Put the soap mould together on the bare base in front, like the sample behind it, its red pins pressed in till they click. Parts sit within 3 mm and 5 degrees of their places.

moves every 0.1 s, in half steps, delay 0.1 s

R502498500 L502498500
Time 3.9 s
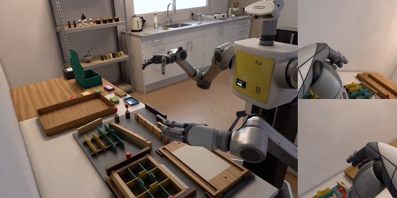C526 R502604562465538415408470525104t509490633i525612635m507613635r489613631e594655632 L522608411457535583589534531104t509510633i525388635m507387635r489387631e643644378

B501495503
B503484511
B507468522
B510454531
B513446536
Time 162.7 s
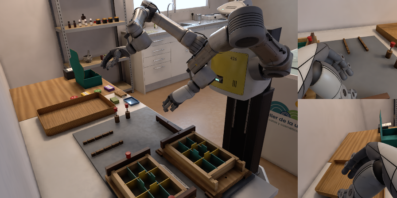C526 R436586532438562452438500579031t515527634i525574635m507574635r489543572e498531617 L518636496468584543581500559028t515471634i526428635m507427636r489457571e570537431

R425498564495500508500 L492576519500506500500e453576507
R445496548495500508500 L499552506e472554503
R475496524 L502524498e488528499
hold
hold
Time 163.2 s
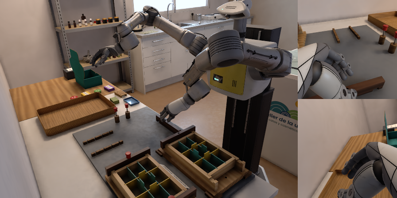C526 R421586544436558449437500578031t515527634i525574635m507574635r489543572e500536626 L516650500471585544583500556028t515471634i526428635m507427636r489457571e563548432

hold
L502500500
hold
R504496496
hold
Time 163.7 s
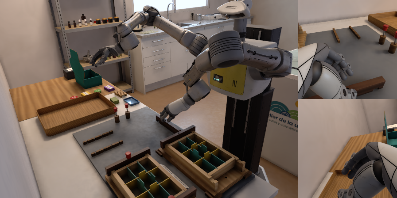C526 R422586544436558449438500578031t515527634i525574635m507574635r489543572e500536626 L516650500470585544583500556028t515471634i526428635m507427636r489457571e563549432

hold
hold
hold
L502518498
L502536496498502500500
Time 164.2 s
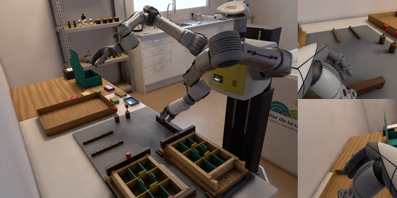C526 R422586544436557449438500578031t515527634i525574635m507574635r489543572e500536626 L516651500470585544583500556028t515471634i526428635m507427636r489457571e562550432

R502498498 L502540496
L502528498
L504514500
L504504500
hold
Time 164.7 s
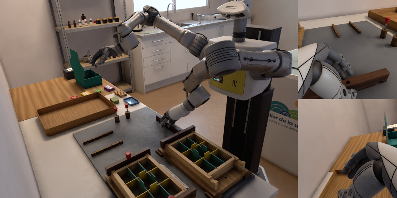C526 R422586544436558449438500578031t515527634i525574635m507574635r489543572e500536626 L516658499471585544584500555028t515471634i526428635m507427636r489457571e560556431

Lt500498500i500502500m500502500
Lt501495500i500505500m500505500
Lt501495500m500506500
Lt501495500i500505500m500506500
Lt501496500i500505500m500506500
Lt501496500i500505500m500506500
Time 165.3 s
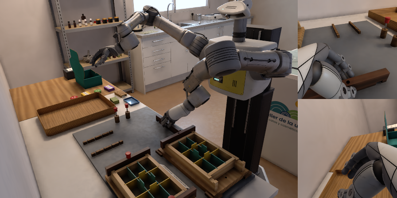C526 R422586544436558449438500578031t515527634i525574635m507574635r489543572e500536626 L516658499471585544583500555016t516466634i526434635m507434636r489457571e560556431

Lt500501500i500505500m500501500
Lt500496499i499501500m500502499
Lt501490497i499502498m499504497r500500499
Lt502485496i499504498m499506497r500500497
L502498500t501486496i499506498m499507497
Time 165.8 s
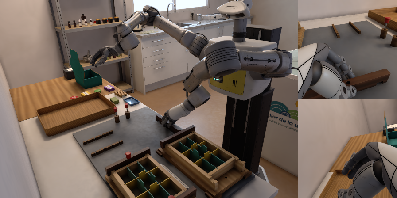C526 R422586544436557449438500578031t515527634i525574635m507574635r489543572e500536626 L516658499471585544583500555012t516465634i526436635m507437635r489457570e560556431

L502492500t501487496r500500497
L502484500t501487496r500500497
L502474500t501487496r500500497e508476503
L502472500t501487496r500500497e508472503
L504480498t501487496r500499497e506480503
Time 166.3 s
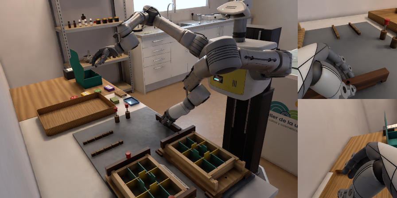C526 R422586544436558449438500578031t515527634i525574635m507574635r489543572e500536626 L516654500471585544583500555012t516464634i526436635m506437635r489457565e562552432

L502490498t501487496r500499497
Lt500488496
Lt500488496r500499498
L504494498t500488496
L504474496t500487496r500499499
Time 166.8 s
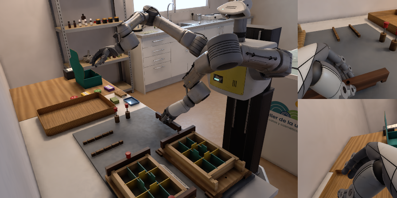C526 R422586544436558449438500578031t515527634i525574635m507574635r489543572e500536626 L516653499471585544583500555012t516464634i525436635m506437635r489455561e562550432

L507450493500496500500t500487496r500498499
L517428476500486500500t500487496
L529420455500478502500t500487496e552428485
L537426436500470502500t500487496e559434478
L542440424500464500500t500487496e559448474
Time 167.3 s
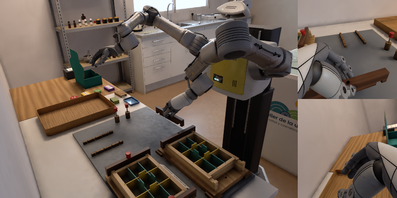C526 R422586544436557449438500578031t515527634i525574635m507574635r489543572e500536626 L519638493466585540577501564012t516464634i525436635m506437635r489453560e572536429

L545456420500462500500t500487496e553464472
L545470418500460500500t500487497e547476473
L545480420498460500500t499487497
L545488420498460500500t499487496
L545496420498460500500t499487496
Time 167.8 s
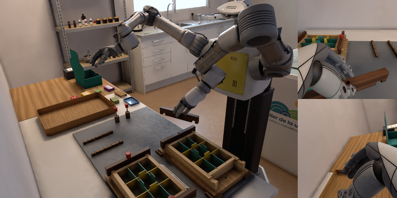C526 R422586544436557449438500578031t515527634i525574635m507574635r489543572e500536626 L530629472454585527552501586012t516464635i525436635m506437635r489453560e585530422

L545500418498460500500t499487496e531502473
L543500420498460500500t499487496e531502475
L543500420498460500500t499487496m500506498e533504473
L545500420498460500500t499487496e535506472
L545500418498460500500t499488496m500506497e539506470
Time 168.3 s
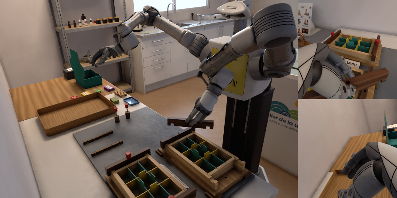C526 R422586544436557449438500578031t515527634i525574635m507574635r489543572e500536626 L540629452448585509520502598012t516464634i526436635m507436636r489453560e594530415

L543500420500460500500t499488496e541508470
L543500420500460500500t499488496e543508472
L543500420498460500500t499487496
L543500420498460500500t499487496
L541500420498460498500t499487496
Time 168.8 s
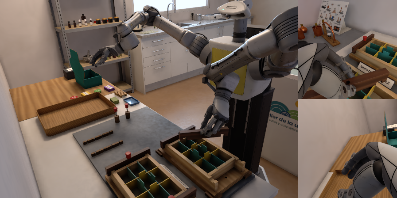C526 R422586544436557449438500578031t515527634i525574635m507574635r489543572e500536626 L550629431448585491486502599012t516464634i525436635m507437635r489453560e606532407

L541502420498460498500t498488496
L541506420498460500500t498488496e541512478
L541512422498462500500t498487496e532516481
L535530431498466500500t498487496e514526481
L530550445498472500500t498487496e494538481
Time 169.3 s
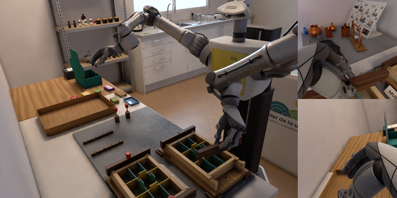C526 R422586544436557449438500578031t515527634i525574635m507574635r489543572e500536626 L560631410454585473453503588012t516464634i525436635m507437635r489453560e616536401

L518552468498484500500t498487496m500506498
L507542489t498487496
L502522500500498500500t498488496
Lt498488496
Lt498488496
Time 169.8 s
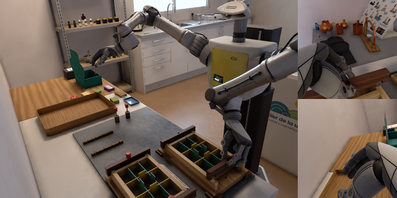C526 R422586543436558449438500578031t515527634i525574635m507574635r489543572e500536626 L563641404458585468444503583012t516464634i526436635m507437636r489453560e612543399

Lt498488496
Lt498488496
L502500500t498488496
L502502500502498498500t498488496
L504504502t498488496
L504504502502498498500t498488496
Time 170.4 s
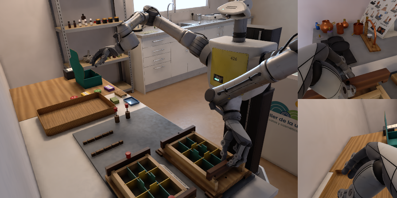C526 R422586544436558449438500578031t515527634i525574635m507574635r489543572e500536626 L563642404459585469444503583012t516464634i526436635m507437636r489453560e612543399

L502506500t498488497
L502508500t498488497
L502510500t498488496
L502512500t498487496
L502512500t498488496
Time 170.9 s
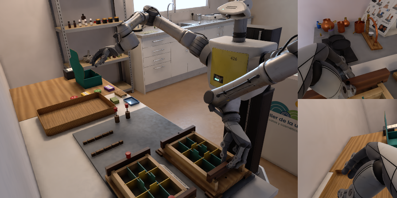C526 R422586544436558449438500578031t515527634i525574635m507574635r489543572e500536626 L563644404459586469443503582012t516464634i526436635m507437636r489453560e611545399

L502512500t497488496
L502510500t497488496
L502510500t497488496
Lt497488496
Lt497488496
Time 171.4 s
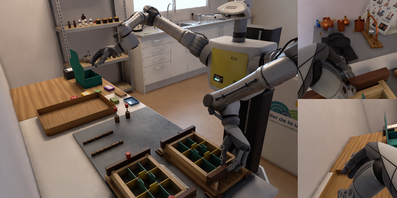C526 R422586544436557449438500578031t515527634i525574635m507574635r489543572e500536626 L563647404459586469443503582012t516464634i526436635m507437636r489453560e609547399

Lt497488496
Lt497488496
Lt498491498i499504499m499505498
L502500500t499497499i500502499m500502499
Lt500501500i500499500m500499500
hold
Lt500501500i500499500m500499500
Lt500502500i500499500m500499500
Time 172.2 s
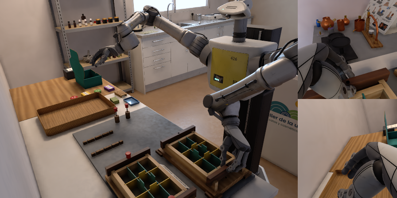C526 R422586544436557449438500578031t515527634i525574635m507574635r489543572e500536626 L563648404459586469443503582015t516465634i526434636m507434636r489453560e609547399

Lt499504500i500497500m500497500
Lt499509500i500493500m500492499r500502503
Lt498511500r500503507
Lt498512501r500503507
Lt498510501r500501506
Lr500500504
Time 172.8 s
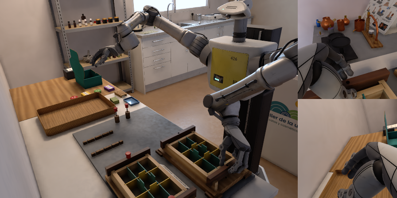C526 R422586544436557449438500578031t515527634i525574635m507574635r489543572e500536626 L563647404459586469443503582030t515473633i526427636m507427635r489456567e609547399

L502498500t499506501r500500503
L502484500
L502466500
L502446500t501496500r500500501
L502440500t501493500e531458509
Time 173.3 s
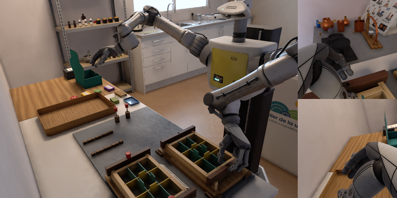C526 R422586543436558449438500578031t515527634i525574635m507574635r489543572e500536626 L563643404459586469443503582036t514479634i526427636m507426635r489456571e613543399

L502458500
hold
hold
hold
hold
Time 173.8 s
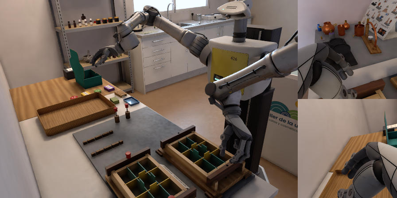C526 R422586544436558449438500578031t515527634i525574635m507574635r489543572e500536626 L563636404459586469443503582029t515472634i526427636m507426635r489456571e616539400

Lt499504501i499494502m499504498
Lt497515502i497481503m498518485
Lt496528501i496470501m499525466
Lt495531498i494470497m500519455
Lt496522496i493481495m501507465
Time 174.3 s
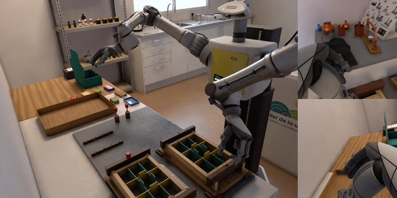C526 R422586544436557449438500578031t515527634i525574635m507574635r489543572e500536626 L563636404459586469443503582053t511494637i522401638m506450608r489456571e616539400

Lm501502484
Lm500501494
Lm500500497
L500496502500502500500t501496501i500499500
L491480511500506502500t501492501i500502500
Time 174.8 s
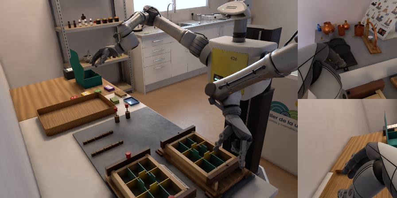C526 R422586544436558449438500578031t515527634i525574635m507574635r489543572e500536626 L563636404459586469443503582071t509510633i516392636m506453581r489456571e616539400

L477464526500510504500t502490501i500506500
L457464548497518506500t502489500i500509500
L439478566497524506500t502490500i500509500
L430492575497528508500t502490500i500510500e422492532
L428498575497530508500t502490500i500510500e420496536
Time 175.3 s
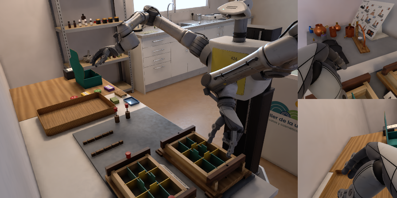C526 R422586544436558449438500578031t515527634i525574635m507574635r489543572e500536626 L550630417451584475458502591047t512492634i516405636m506453581r489456571e605535406

L428500575497532510500t502489500i500510499e424500536
L430500575499530510500t502490500i500509499
L427500577499530510500t502491500i500510500
L428500575501530510500t501492500i500510500
L428500575501532510500t501494500i500504500
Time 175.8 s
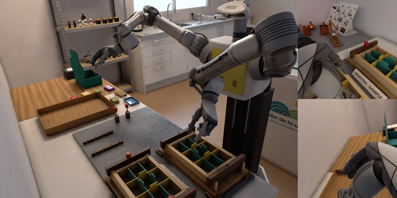C526 R422586544436558449438500578031t515527634i525574635m507574635r489543572e500536626 L533630435441579486480502598026t514478634i516419635m506453581r489456571e587536415

L428498575501532510500t500499500i500504500e450506537
L428498573501532510500t500498500e454504537
L428498573501530510500i500504499m500500499r500500499
L428498573503530510500t500500501i500501500m500499500r500501500
L426498573503532510500t500499500i500502500r500501500
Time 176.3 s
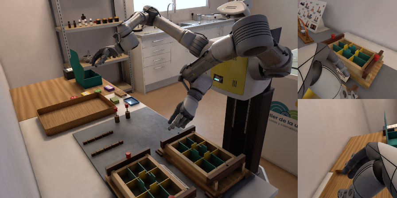C526 R422586544436557449438500578031t515527634i525574635m507574635r489543572e500536626 L511630457433574506510501600019t515474634i517426635m507453580r489457571e575538424

L426498571503532510500t500493498i500506499m500500499r500500499
L426498573503530508500t500498499i499500500m500501500r500499500e467514529
L426498573503530508500t500501500m500500501e467514531
L426498573505530511500m500500501r500500501e469518527
L426498571505532509500i500499500
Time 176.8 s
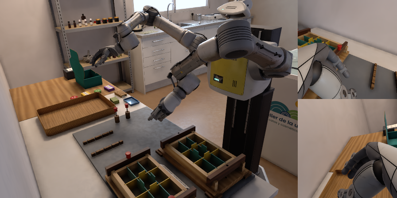C526 R422586544436557449438500578031t515527634i525574635m507574635r489543572e500536626 L493630475432569524533500594016t515472634i516426635m507453580r489456571e566542432

L426498571505532509500
L424498570505532509500
L424498570507530509500e469530527
L424498570507530509500e471530527
L424498570507530509500e471532531
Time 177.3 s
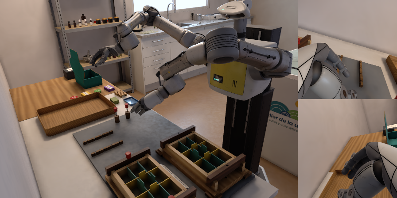C526 R422586544436558449438500578031t515527634i525574635m507574635r489543572e500536626 L473630495437564545557499582017t515473634i516425635m507453580r489457572e558548439

L422498570507530507500
L422498570507530507500
L424504568507530507500
L429512565507528507500e467544549
L447522549505522507500
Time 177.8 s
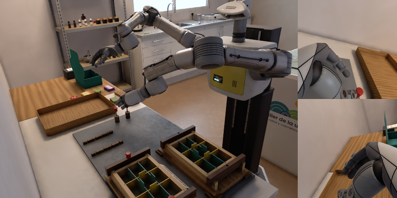C526 R422586544436558449438500578031t515527634i525574635m507574635r489543572e500536626 L453631514449557564577498564017t515473634i516425635m507453580r489457572e550558450

L467532529504514504500
L487524509
L498508498
hold
hold
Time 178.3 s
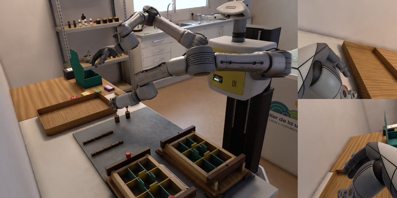C526 R422586544436558449438500578031t515527634i525574635m507574635r489543572e500536626 L447636520453555569582499557017t515473634i516425635m507453580r489457572e548564453

hold
hold
hold
L502496498
hold
hold
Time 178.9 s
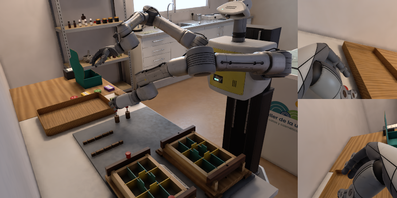C526 R422586544436558449438500578031t515527634i525574635m507574635r489543572e500536626 L447636520453555569582499557017t515473634i516425635m507453580r489457572e548564453

hold
L502514496
L502528496
L502538498e495550493
L502536498e497556488
L504530498
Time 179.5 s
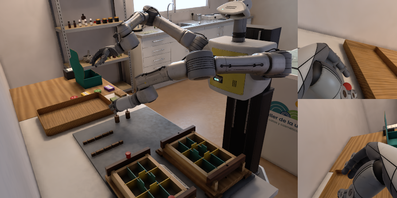C526 R422586544436558449438500578031t515527634i525574635m507574635r489543572e500536626 L446643519453555569582499557017t515473634i516425635m507453580r489457572e547572451

L504518498
L504508500
hold
hold
Lt500499500i500501500
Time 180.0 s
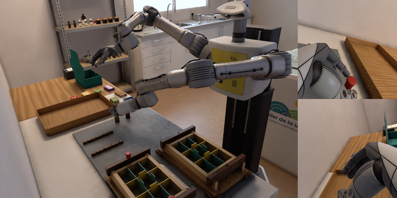C526 R422586544436557449438500578031t515527634i525574635m507574635r489543572e500536626 L447646519453555569582499557017t515473634i516426635m507453580r489457572e547575450

Lt501496500i500504500
hold
Lt501496500i500504500
Lt501497500i500504500
Lt500497500i500504500
Lt500497500i500504500
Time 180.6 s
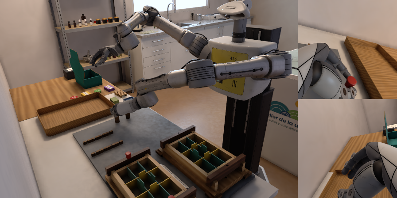C526 R422586544436557449438500578031t515527634i525574635m507574635r489543572e500536626 L447646519453555569582499557008t516467634i517432635m507453580r489457572e547575450

Lt500497500i500504500
Lt500497500i500505500
Lt500499500i500502500
Lt500495498i501505498m500500498r500500498
Lt500493497i501507497m500500496r500500497
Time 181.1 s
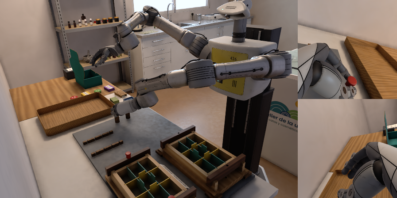C526 R422586544436557449438500578031t515527634i525574635m507574635r489543572e500536626 L447646519453555569582499557005t516465634i517435635m507453579r489457570e547575450

L504496500t501491498i501508498r500500497
L504488500t501491498m500500497r500500497
L502478500t500492498m500500497r500500497
L502464500t500492498m500500497r500500497
L504454500
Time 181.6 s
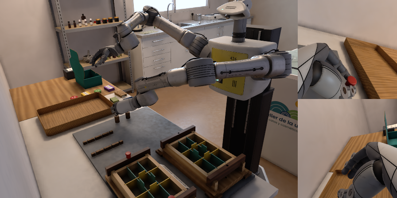C526 R422586544436557449438500578031t515527634i525574635m507574635r489543572e500536626 L446642520453555569582499557005t516465634i517435636m507453574r489456566e547572450

L504448498t500492498m500500497r500499497
L504452498
L502468500t500492498m500500497r500499497
L502486500
Lt500492498m500499497r500499498
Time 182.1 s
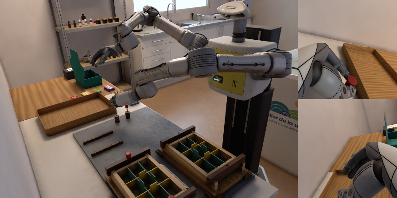C526 R422586544436557449438500578031t515527634i525574635m507574635r489543572e500536626 L446633520453555569582499557005t516465634i517435636m507453570r489455562e548564450

hold
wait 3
L506498501
hold
hold
L502498498
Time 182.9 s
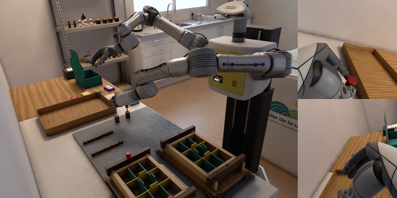C526 R422586544436557449438500578031t515527634i525574635m507574635r489543572e500536626 L447633520453555569582499557005t516465634i517435636m507452569r489454561e549565450

hold
L506486497
L513464495
L528448481e518450484
L554446462
L575456442
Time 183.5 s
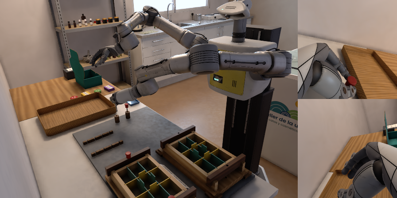C526 R421586544436557449438500578031t515527634i525574635m507574635r489543572e500536626 L450627517453555569582499557005t516465634i517435636m507452569r489454561e553556445

L586474433
L588490431e557484418
L588498431
L590500433498502498500
L590500431
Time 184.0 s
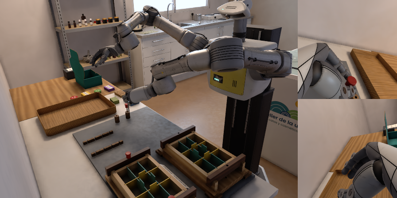C526 R422586544436558449438500578031t515527634i525574635m507574635r489543572e500536626 L471622500452555569582499557005t516465634i517435636m507452569r489454561e568552423

L590498429
L590500429t500492498r500499500e585516421
L590500431t500492498e593528419
L590500431t500492498e601534424
L590500429t500492498e608534431
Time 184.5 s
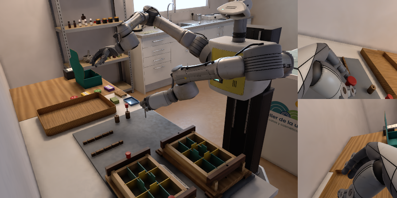C526 R422586544436557449438500578031t515527634i525574635m507574635r489543572e500536626 L493622483453556568582499557005t516465634i517435636m507452569r489454561e591556403

L592500429t500492498e615524440
L590500431t500492498e618520450
L590500431t500492498e621514461
L588500433t500492498e624512469
L583500436t500492498e619504481
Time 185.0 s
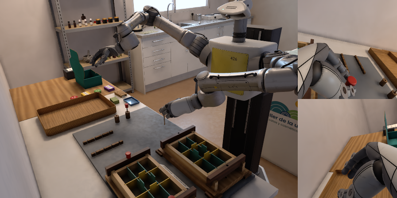C526 R422586544436557449438500578031t515527634i525574635m507574635r489543572e500536626 L516622465453556568582499557005t516465634i517435636m507452569r489454561e622561391

L564508450t500492498e590512489
L535518472t500492498e551522491
L513520491t500492498e517524494
Lt500492498e498514498
L500502502t500492498
